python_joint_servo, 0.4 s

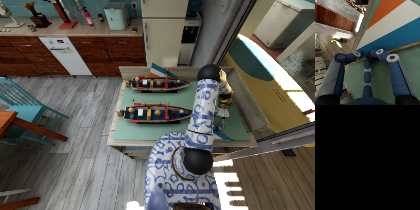R joints 9 60 -39 97 9 70 -43, 274 -274 889, -70 8 -71, 71 -9 -70, 19, tips 0 -18 147, 15 8 147, -15 9 147. Torso joints 583. Base. Head 0 57. Camera 10 151 1594, 55 0 -84, 0 -100 0
arm.servo_j([0.157, 1.046, -0.687, 1.688, 0.156, 1.229, -0.742])
arm.gripper.move(0.019)
arm.move_thumb(0.000, -0.018, 0.147)
arm.move_index(0.015, 0.008, 0.147)
arm.move_middle(-0.015, 0.009, 0.147)
torso.move(0.583)
base.move(0.000, 0.000, 0.000)
head.move(-0.003, 0.993)

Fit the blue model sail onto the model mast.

arm.servo_j([0.161, 1.055, -0.682, 1.684, 0.159, 1.224, -0.740])
arm.gripper.move(0.016)
arm.move_thumb(0.000, -0.013, 0.146)
arm.move_index(0.014, 0.009, 0.147)
arm.move_middle(-0.015, 0.009, 0.146)
